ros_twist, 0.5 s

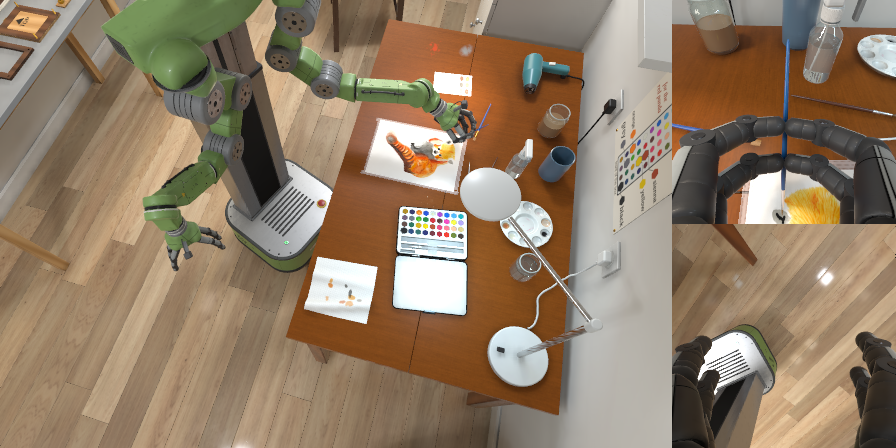R 190 -457 139, 10 -4 -99, -42 -91 -1, 126, tips 18 -74 147, 18 74 147, -18 74 147, -18 -74 147. L 599 454 80, 76 31 -58, 37 -93 0, 0, tips 17 8 130, 18 -7 130, -18 -7 131, -18 8 131. Base. Camera 836 -536 1352, -28 31 -91, 78 63 -3

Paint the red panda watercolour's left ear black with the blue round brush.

right_twist: {linear: {x: 0.000, y: 0.000, z: 0.000}, angular: {x: 0.00, y: 0.00, z: 0.00}}
right_gripper: {position: 0.126}
right_thumb: {thumb_x: 0.000, thumb_y: 0.000, thumb_z: 0.000}
right_index: {index_x: 0.000, index_y: 0.000, index_z: 0.000}
right_middle: {middle_x: 0.000, middle_y: 0.000, middle_z: 0.000}
right_ring: {ring_x: 0.000, ring_y: 0.000, ring_z: 0.000}
left_twist: {linear: {x: -0.010, y: 0.001, z: -0.001}, angular: {x: 0.00, y: 0.00, z: 0.00}}
left_gripper: {position: 0.000}
left_thumb: {thumb_x: 0.000, thumb_y: 0.000, thumb_z: 0.000}
left_index: {index_x: 0.000, index_y: 0.000, index_z: 0.000}
left_middle: {middle_x: 0.000, middle_y: 0.000, middle_z: 0.000}
left_ring: {ring_x: 0.000, ring_y: 0.000, ring_z: 0.000}
cmd_vel: {linear: {x: 0.000, y: 0.000}, angular: {z: 0.000}}
